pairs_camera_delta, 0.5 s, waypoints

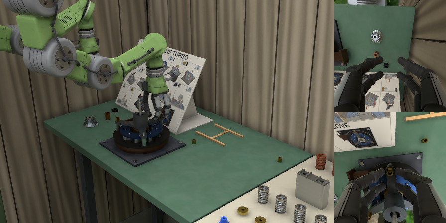R -38 10 1677, 3 92 40, 56 31 -76, 20, tips 18 -18 146, 18 18 147, -18 18 147, -18 -18 147. L -308 -152 1858, 3 92 40, -64 -29 71, 29, tips 19 23 147, 18 -22 147, -18 -23 146, -18 23 147. Base. Camera 773, -3 -92 -40

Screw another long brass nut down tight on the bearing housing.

R: position x=+7 y=+2 z=-7 rotation rx=-1.2 ry=-32.3 rz=-13.9 grip=+1 thumb thumb_x=+0 thumb_y=+0 thumb_z=+0 index index_x=+0 index_y=-1 index_z=+0 middle middle_x=+0 middle_y=+0 middle_z=+0 ring ring_x=+0 ring_y=+0 ring_z=+0 | L: position x=+0 y=+0 z=+0 rotation rx=+0.0 ry=+0.0 rz=+0.0 grip=-1 index index_x=+0 index_y=+0 index_z=+0 middle middle_x=+0 middle_y=+0 middle_z=+0 ring ring_x=+0 ring_y=+0 ring_z=+0
